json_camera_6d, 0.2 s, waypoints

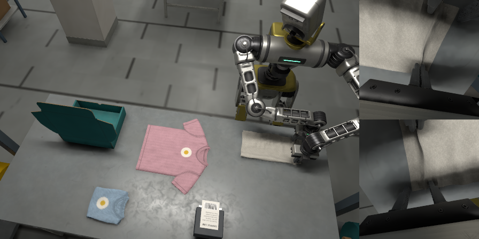R 635 110 1346, -3 53 85, -99 -16 6, 48. L 593 208 1282, 0 54 84, 99 14 -9, 2. Base. Camera 1207, 0 -54 -84
{"right": {"position": [0.635, 0.110, 1.346], "rotation": [-0.166, 0.831, -0.531, -0.986, -0.159, 0.060], "gripper": 0.048}, "left": {"position": [0.593, 0.208, 1.282], "rotation": [0.163, -0.829, 0.535, 0.987, 0.139, -0.085], "gripper": 0.002}, "base": [0.000, 0.000, 0.000]}

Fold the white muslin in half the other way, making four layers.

{"right": {"position": [0.634, 0.112, 1.350], "rotation": [-0.167, 0.832, -0.528, -0.985, -0.164, 0.052], "gripper": 0.044}, "left": {"position": [0.593, 0.209, 1.285], "rotation": [0.163, -0.831, 0.532, 0.987, 0.139, -0.085], "gripper": 0.000}, "base": [0.000, 0.000, 0.000]}
